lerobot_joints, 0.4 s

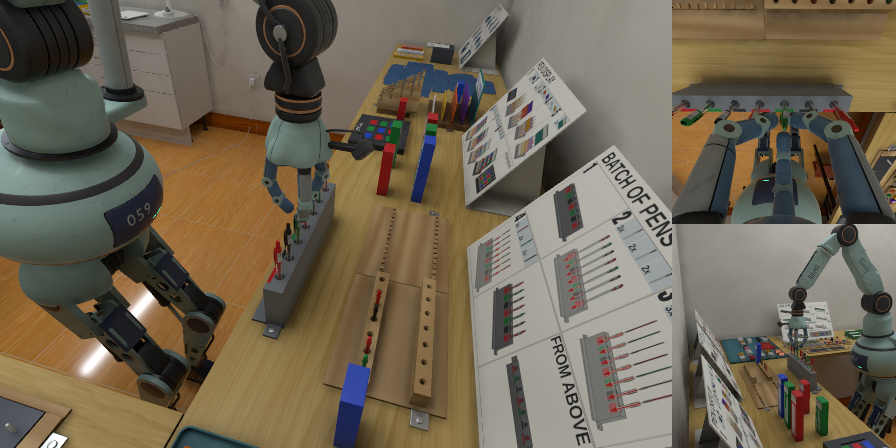R joints 4 19 120 1 34 115, 402 -29 938, 0 0 -100, -50 -86 0, 16, tips 0 -16 146, 14 9 147, -14 8 146. Torso joints 287. Base. Camera 548 -459 1270, -15 77 -62, 97 24 6
{"j1.pos": 4.1, "j2.pos": 19.0, "j3.pos": 119.5, "j4.pos": 1.0, "j5.pos": 34.4, "j6.pos": 115.2, "grip.pos": 12, "thumb_x.pos": 0.0, "thumb_y.pos": -16.0, "thumb_z.pos": 146.4, "index_x.pos": 14.2, "index_y.pos": 8.6, "index_z.pos": 146.7, "middle_x.pos": -14.2, "middle_y.pos": 7.7, "middle_z.pos": 146.2, "t1.pos": 286.9, "forward.pos": 0.0, "left.pos": 0.0, "turn_left.pos": 0.0}

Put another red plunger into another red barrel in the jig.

{"j1.pos": 4.5, "j2.pos": 12.5, "j3.pos": 119.0, "j4.pos": 0.9, "j5.pos": 37.0, "j6.pos": 114.6, "grip.pos": 12, "thumb_x.pos": 0.0, "thumb_y.pos": -16.3, "thumb_z.pos": 146.2, "index_x.pos": 13.9, "index_y.pos": 8.2, "index_z.pos": 146.1, "middle_x.pos": -14.8, "middle_y.pos": 8.3, "middle_z.pos": 146.1, "t1.pos": 286.9, "forward.pos": 0.0, "left.pos": 0.0, "turn_left.pos": 0.0}
